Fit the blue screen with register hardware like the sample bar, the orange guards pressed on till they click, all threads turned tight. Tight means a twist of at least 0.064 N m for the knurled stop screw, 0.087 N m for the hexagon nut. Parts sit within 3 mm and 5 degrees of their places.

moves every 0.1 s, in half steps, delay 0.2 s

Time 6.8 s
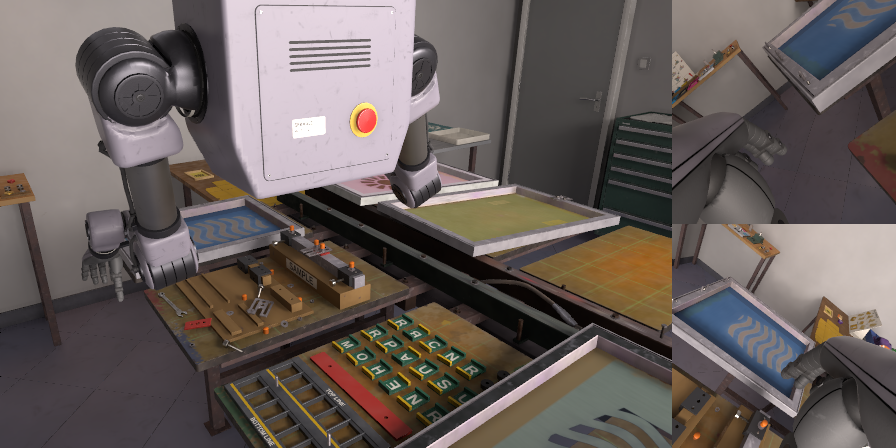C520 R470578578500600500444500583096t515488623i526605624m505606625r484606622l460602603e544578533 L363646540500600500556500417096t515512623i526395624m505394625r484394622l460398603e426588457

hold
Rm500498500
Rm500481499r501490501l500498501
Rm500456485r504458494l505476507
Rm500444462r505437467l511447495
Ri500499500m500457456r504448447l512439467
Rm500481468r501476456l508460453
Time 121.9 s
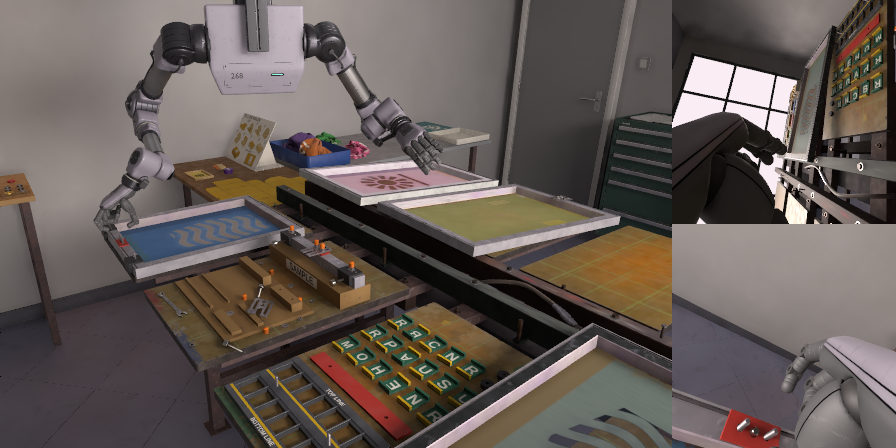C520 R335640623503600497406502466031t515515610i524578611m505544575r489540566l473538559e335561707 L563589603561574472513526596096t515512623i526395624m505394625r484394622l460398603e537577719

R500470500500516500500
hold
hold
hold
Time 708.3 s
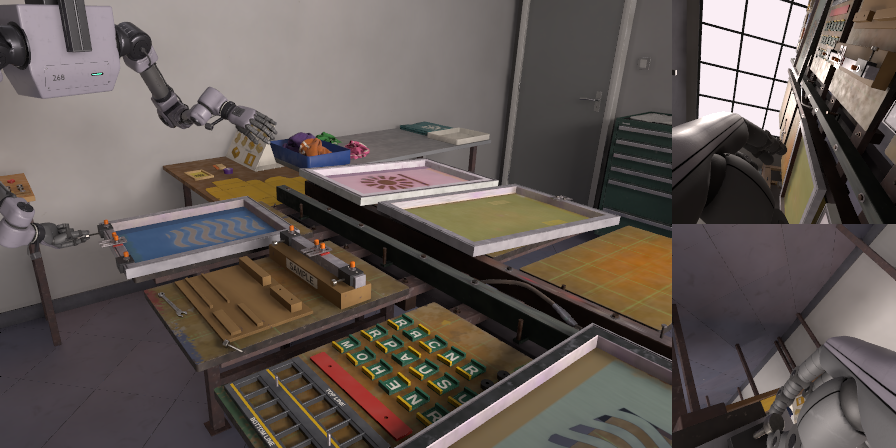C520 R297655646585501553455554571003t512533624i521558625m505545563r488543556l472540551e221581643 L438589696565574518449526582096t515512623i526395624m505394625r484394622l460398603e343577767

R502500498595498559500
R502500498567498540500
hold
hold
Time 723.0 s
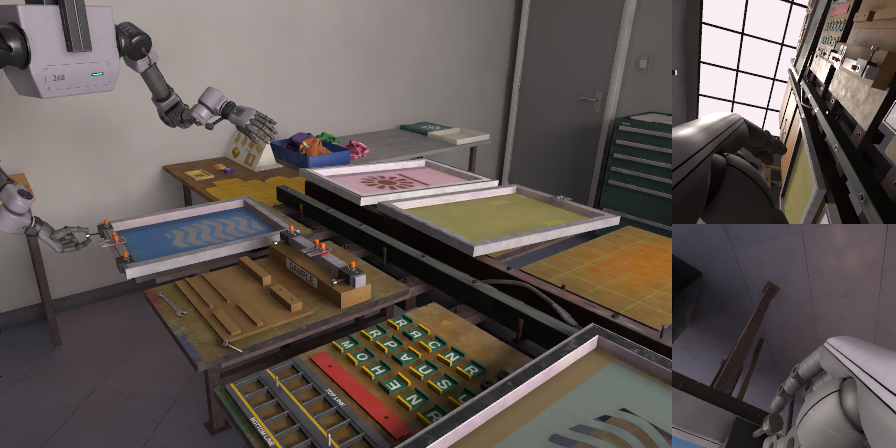C520 R297656646584499554495600508011t514528625i522563626m505544566r488541559l472539553e215571657 L438589696565574518449526582096t515512623i526395624m505394625r484394622l460398603e343577767

R498504500437502460500
R498504498439502460500r500500502
R500502496443502463500
R500502496441502463500
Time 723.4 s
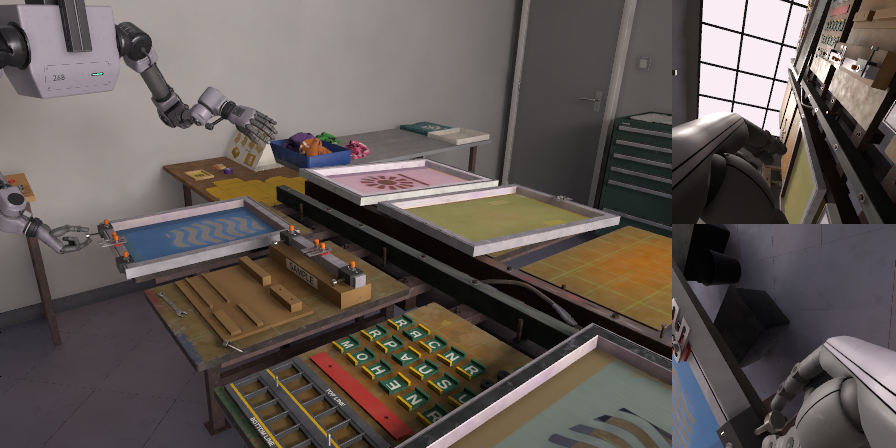C520 R297657646584499554528586457011t515528625i522564626m505544573r489540565l473537559e212568658 L438589696565574518449526582096t515512623i526395624m505394625r484394622l460398603e343577767

R500502496439500462500
R502500496430500455500
R503498494420500449500
R503498494417502446500
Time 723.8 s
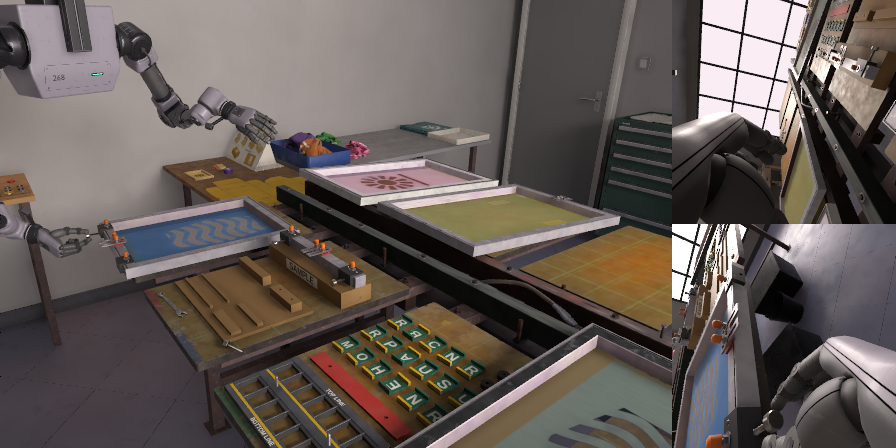C520 R297657646584500554546552428011t515528625i522564626m505544574r489540566l473537559e214573651 L438589696565574518449526582096t515512623i526395624m505394625r484394622l460398603e343577767

R502498496417500446500
R504498498430500455500
R504498498460500472500
R502498502487498489500
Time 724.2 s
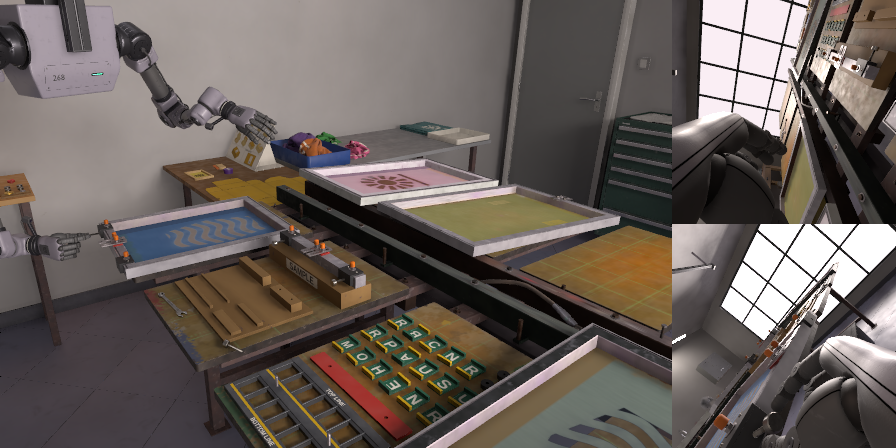C520 R297657645584500554553487416011t515528625i522564626m505544574r489540566l473537559e228585641 L438589696565574518449526582096t515512623i526395624m505394625r484394622l460398603e343577767

hold
R500500502
hold
hold
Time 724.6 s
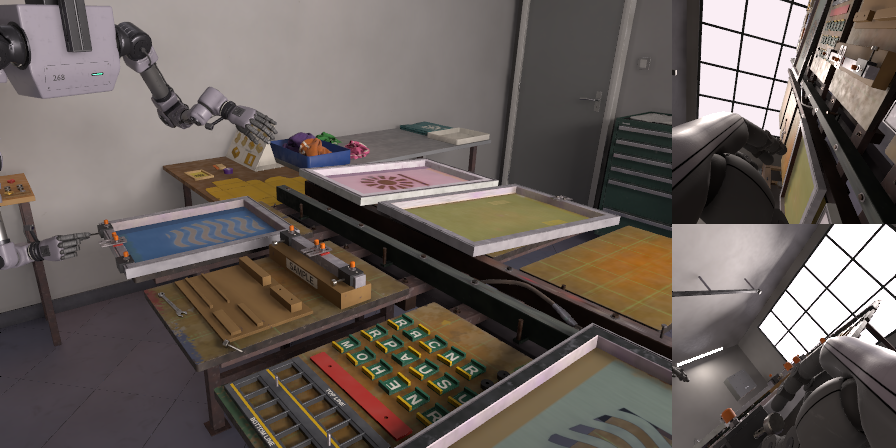C520 R297657645584500554550466421011t515528625i522564626m505544574r489540566l473537559e236590635 L438589696565574518449526582096t515512623i526395624m505394625r484394622l460398603e343577767

Rt500504500i500497500
R500500500500500502500t500506500i499495500
R500500500502500502500i499494500
R498500500504500502500t500501500i499494500
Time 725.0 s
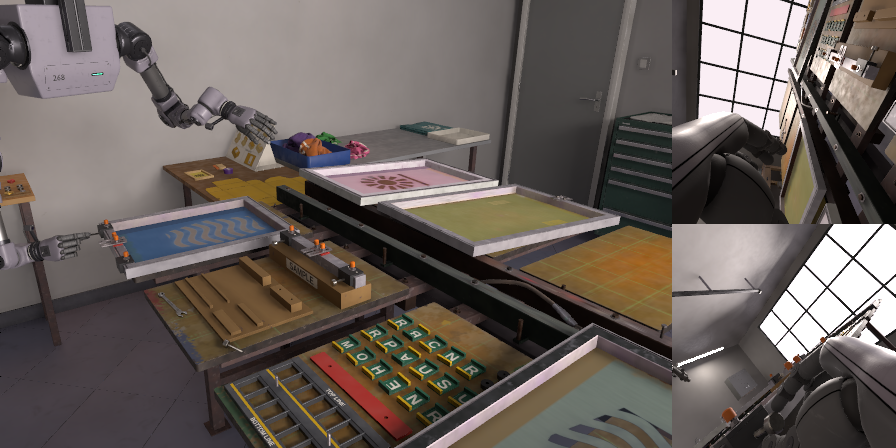C520 R298657645584500554551466421009t515530625i522563626m505544574r489540566l473537559e236590635 L438589696565574518449526582096t515512623i526395624m505394625r484394622l460398603e343577767

R500500500508500505500t501502499i500497499
R500500500515500509500t501508497i499493497m500500499r500500499l500500499
R498502502540500526500t502514496i499489495m500500497r500500497l500500497
R498502504566500542500t502517495i499486494
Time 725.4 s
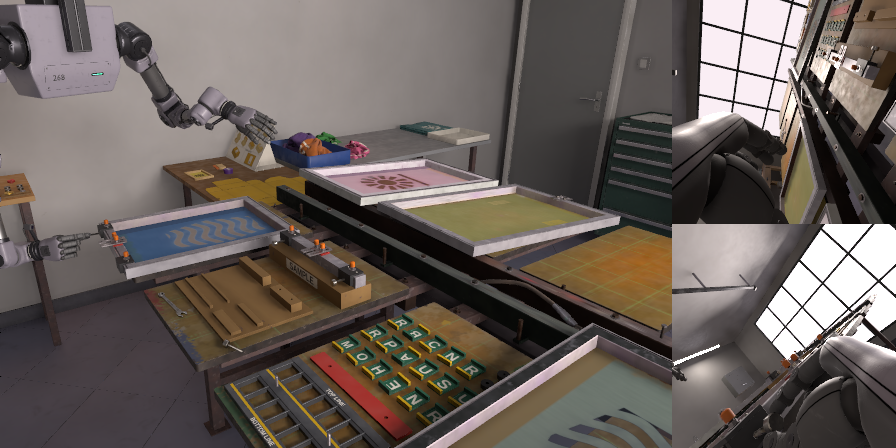C520 R297657645584500554552470420006t515531625i522559626m505544574r489540566l473537559e234589636 L438589696565574518449526582096t515512623i526395624m505394625r484394622l460398603e343577767

R496502504578500551500i499487495m500500497r500500497
R498500502574500549500t503514496m500500497r500500497l500500498
R498500502564500544500i499486495m500500497l500500498
R498500502559500539500m500500497r500500497l500500498
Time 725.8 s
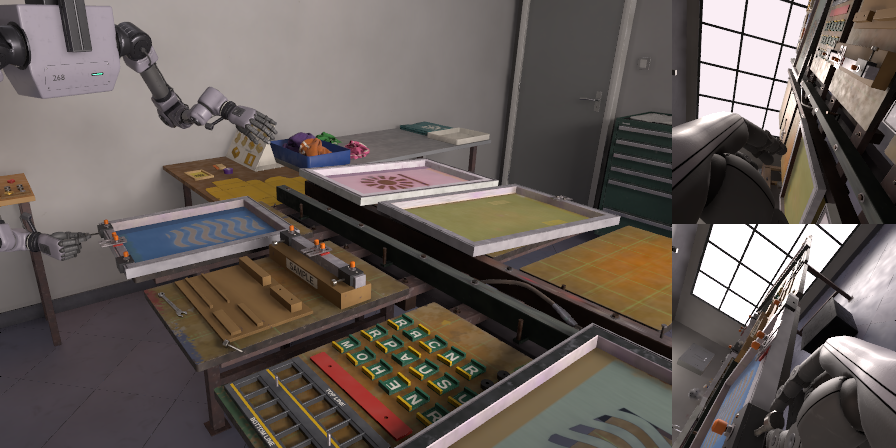C520 R297657645584499555553523419003t513534624i522559625m505544570r489540563l473537556e221580646 L438589696565574518449526582096t515512623i526395624m505394625r484394622l460398603e343577767

R498500502555500537500m500500497r500501497l500501498
R498500502553502535500
R498500502553502535500m500500497r500501497l500501498
R498500502557500535500
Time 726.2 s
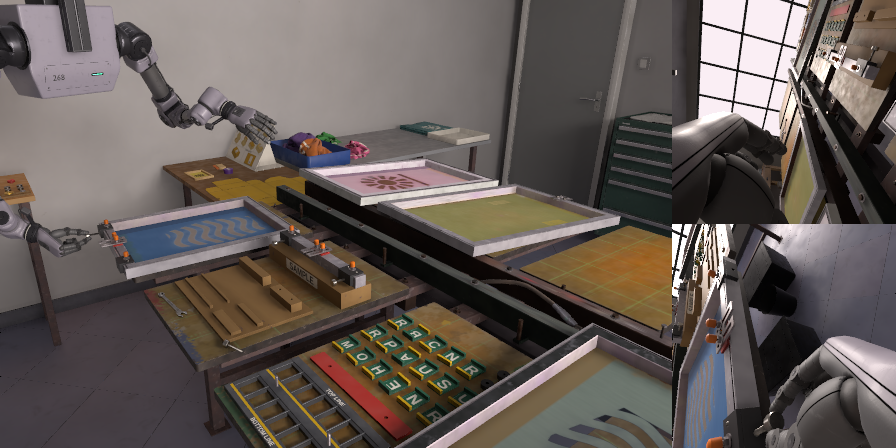C520 R297657646584500555541567438003t514534624i521559625m505544566r488541559l473538554e212571653 L438589696565574518449526582096t515512623i526395624m505394625r484394622l460398603e343577767

R498500502563500540500
R498500502566500544500m500501498r500501499l500501499
R500500502578500551500
R500500502589500558500
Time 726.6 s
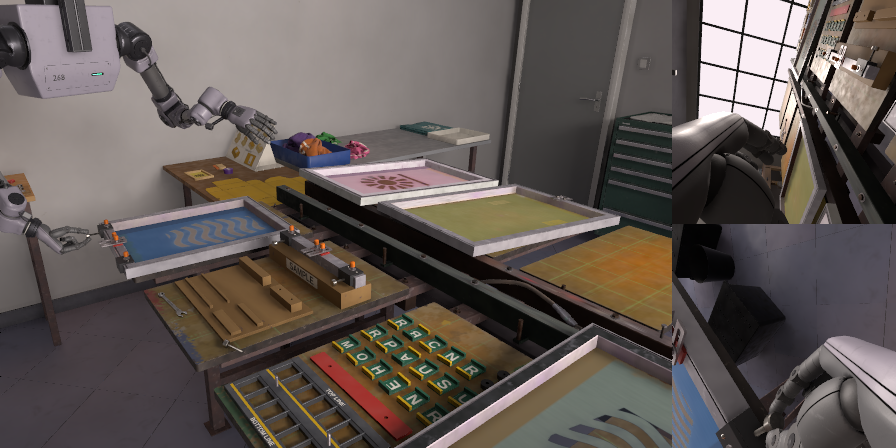C520 R297656646584499554520594471003t513534624i521559626m505544564r488541556l473539552e213568659 L438589696565574518449526582096t515512623i526395624m505394625r484394622l460398603e343577767

R498498502595500561500
R500498500597498563500
R500498500599498563500
R500498500599498563500
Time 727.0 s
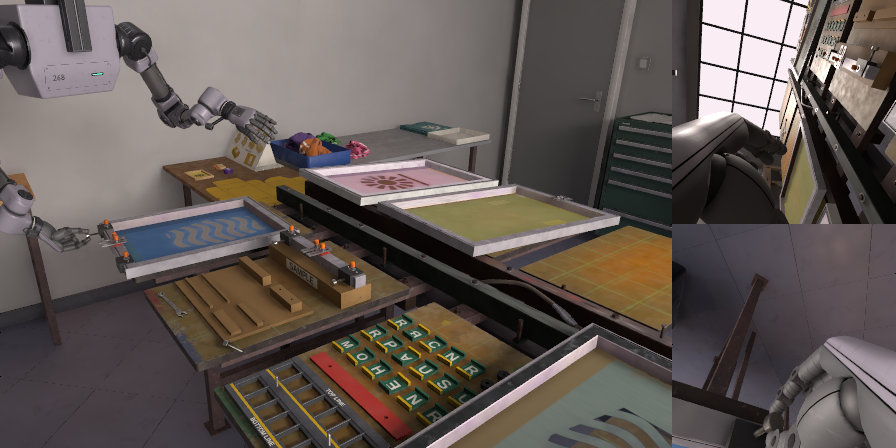C520 R297656646585500553480593532003t513533624i521558625m505545563r488542556l472539552e216573655 L438589696565574518449526582096t515512623i526395624m505394625r484394622l460398603e343577767

R500498500599498561500t506515495r500501500l500501499
R500498498599498561500
R500500498597498561500
R500500498595500561500
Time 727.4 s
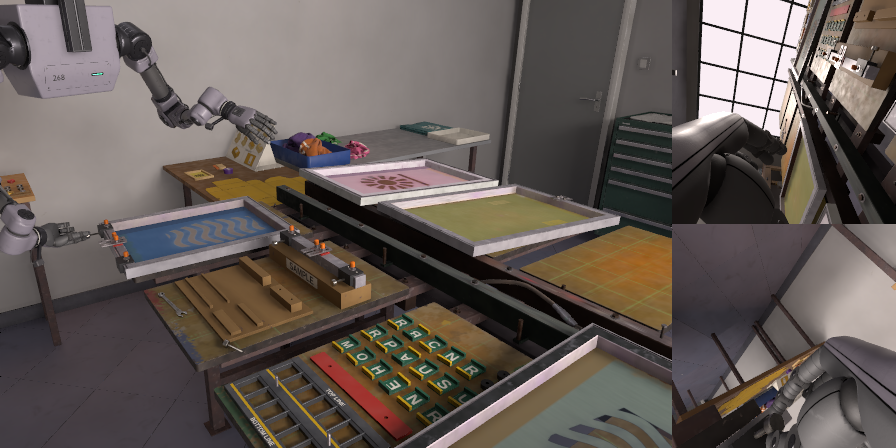C520 R297655646585500553450536579004t513532624i521558625m505545562r488543556l472540551e224584639 L438589696565574518449526582096t515512623i526395624m505394625r484394622l460398603e343577767

R500500498563500540500
R500500498529500517500
hold
hold
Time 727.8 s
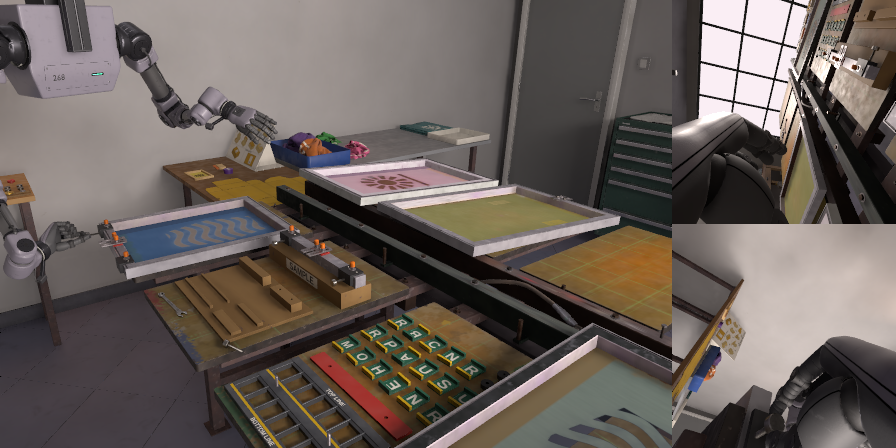C520 R297655646584501554448473581004t513533624i521558625m505545562r488543556l472540551e237591628 L438589696565574518449526582096t515512623i526395624m505394625r484394622l460398603e343577767

R498502502498500498500t504512497i499490496
R498502502489500493500t502505499i500496499
R498502502458500474500t500499500i500501500
R498502504424502453500
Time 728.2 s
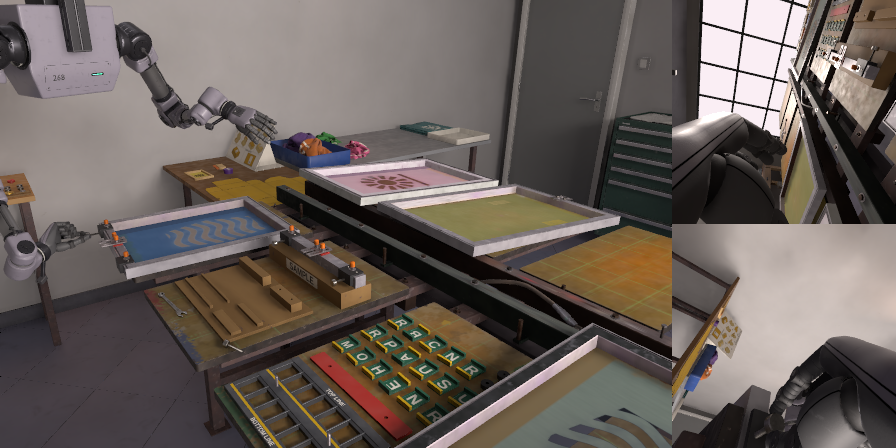C520 R297655646584500554448474581004t513532624i521558625m505545562r488543556l472540551e238591628 L438589696565574518449526582096t515512623i526395624m505394625r484394622l460398603e343577767

R498502504407502439500t500499500i500501500
R498502504401500437500
R500502502401500437500t500499500i500503500
R500502502401502437500t500497499i500504500
